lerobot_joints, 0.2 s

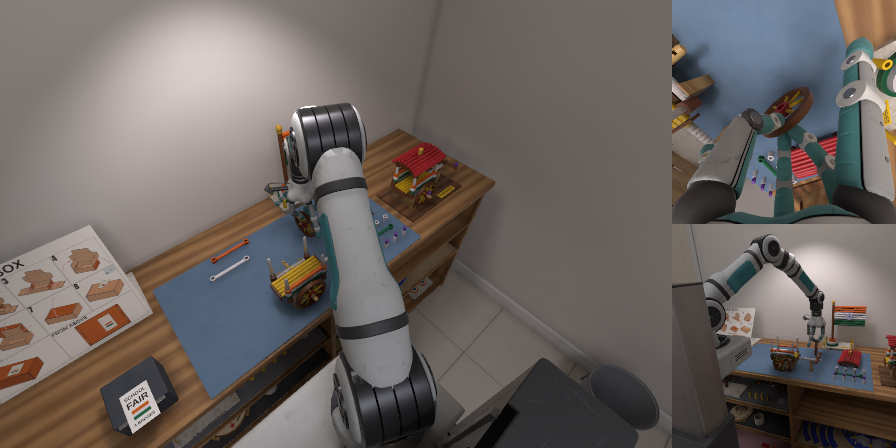R joints 25 49 82 0 49 59, 628 -261 128, 0 0 -100, 10 -99 0, 9, tips 0 -12 146, 98 -32 141, 7 11 146, -7 11 146, -100 -32 140. Torso joints 742. Base. Camera 4 134 888, 51 -43 -74, -65 -76 0
{"j1.pos": 24.9, "j2.pos": 48.6, "j3.pos": 82.0, "j4.pos": 0.5, "j5.pos": 49.2, "j6.pos": 59.1, "grip.pos": 6, "thumb_x.pos": 0.0, "thumb_y.pos": -12.1, "thumb_z.pos": 146.1, "index_x.pos": 98.3, "index_y.pos": -31.6, "index_z.pos": 141.2, "middle_x.pos": 6.9, "middle_y.pos": 10.6, "middle_z.pos": 146.0, "ring_x.pos": -7.2, "ring_y.pos": 11.0, "ring_z.pos": 145.9, "little_x.pos": -99.5, "little_y.pos": -32.1, "little_z.pos": 140.3, "t1.pos": 742.5, "forward.pos": 0.0, "left.pos": 0.0, "turn_left.pos": 0.0}

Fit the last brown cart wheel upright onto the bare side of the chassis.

{"j1.pos": 24.8, "j2.pos": 45.5, "j3.pos": 82.6, "j4.pos": 0.4, "j5.pos": 51.8, "j6.pos": 60.7, "grip.pos": 0, "thumb_x.pos": 0.0, "thumb_y.pos": -0.5, "thumb_z.pos": 139.5, "index_x.pos": 99.9, "index_y.pos": -31.9, "index_z.pos": 139.8, "middle_x.pos": 2.9, "middle_y.pos": 0.6, "middle_z.pos": 140.0, "ring_x.pos": -2.0, "ring_y.pos": 2.6, "ring_z.pos": 140.2, "little_x.pos": -100.0, "little_y.pos": -32.1, "little_z.pos": 140.2, "t1.pos": 742.4, "forward.pos": 0.0, "left.pos": 0.0, "turn_left.pos": 0.0}
